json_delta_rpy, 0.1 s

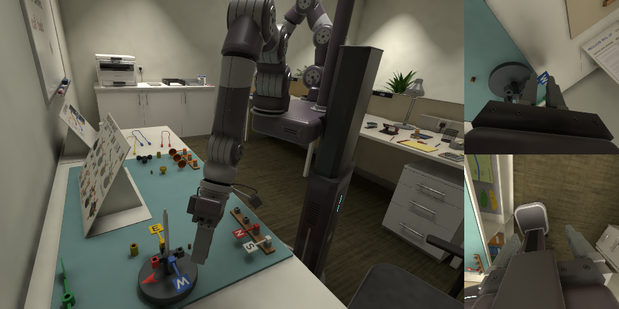R 304 -171 293, 0 0 -100, 0 -100 0, 94. L -92 651 143, -13 42 -90, -48 76 43, 21. Base. Camera -360 903 528, 58 -72 -39, -76 -65 6

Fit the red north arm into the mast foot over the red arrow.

{"left": {"position": {"x": -4.5, "y": -6.8, "z": 0.6}, "rotation": {"roll": 4.2, "pitch": -3.2, "yaw": 7.2}, "grip": 0.25}}
